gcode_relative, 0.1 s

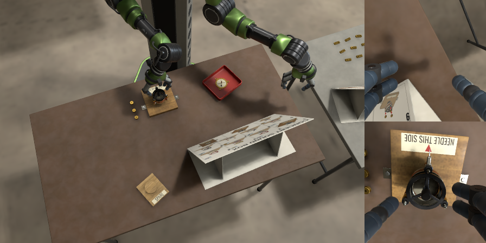R 408 120 119, 0 0 -100, -71 70 0, 63, tips 0 -40 145, 12 40 147, -12 40 146. L 245 692 145, 0 0 -100, -1 100 0, 64, tips 0 41 145, 12 -40 147, -12 -41 147. Base. Camera 1036 419 1341, -38 -12 -92, -27 96 -1

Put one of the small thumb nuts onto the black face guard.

T1 G91 G1 X2.7 Y-3.9 Z0.5 A0.0 B0.0 C0.0 S58.0
T1 M100 (thumb) 0.0 3.5 0.0
T1 M100 (index) 0.0 -4.8 0.0
T1 M100 (middle) 0.0 -4.3 0.0
T2 G91 G1 X0.0 Y0.0 Z0.0 A0.0 B0.0 C0.0 S64.5
